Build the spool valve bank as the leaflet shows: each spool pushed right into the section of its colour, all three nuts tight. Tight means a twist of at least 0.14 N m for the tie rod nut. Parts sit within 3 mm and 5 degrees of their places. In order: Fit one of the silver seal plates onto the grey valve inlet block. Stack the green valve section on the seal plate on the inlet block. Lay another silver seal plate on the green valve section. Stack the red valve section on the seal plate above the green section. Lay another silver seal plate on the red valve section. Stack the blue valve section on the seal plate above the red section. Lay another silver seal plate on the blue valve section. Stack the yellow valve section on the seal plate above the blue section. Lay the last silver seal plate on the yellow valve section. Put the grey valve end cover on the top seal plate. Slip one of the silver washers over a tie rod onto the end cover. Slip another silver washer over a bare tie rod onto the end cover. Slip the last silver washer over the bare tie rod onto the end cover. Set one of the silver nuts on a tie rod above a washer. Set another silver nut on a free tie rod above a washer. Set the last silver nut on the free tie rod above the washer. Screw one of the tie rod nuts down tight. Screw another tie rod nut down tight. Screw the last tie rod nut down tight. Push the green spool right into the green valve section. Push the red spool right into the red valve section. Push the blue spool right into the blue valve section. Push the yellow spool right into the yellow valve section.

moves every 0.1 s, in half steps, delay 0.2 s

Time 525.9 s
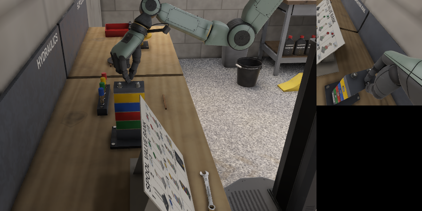C530 R474618504500600500427500431000t511542647i524564650m508554576r487552568e575584527

R500514512504538498500
R502514513504538498500t519534485
R503514514504538500500
R502512515504538500500t523534486i506468481
R504512516504538498500
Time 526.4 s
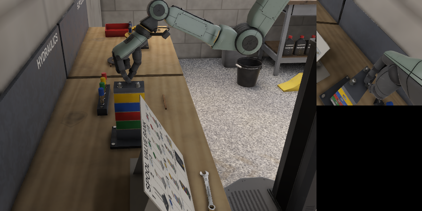C530 R474618503500600499407499463000t503546645i524559649m508554576r487552568e581587524

R504512516504538498500t520532487
R504512516504538498500
R507512516505538496500
R509512517505538496500t521521491
R515510518504538498500t518515494i505473483
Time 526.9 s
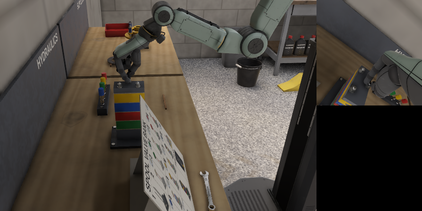C530 R473619503498600499400498494000t501556641i525557648m508554576r487552568e585589521

R516508519504538498500t518515495
R510502506501538498500t511510497i501492496m500498500
R503504495501538498500
R496502491503526499500i502491495
Rt506474511i495524511m500496513r500496512
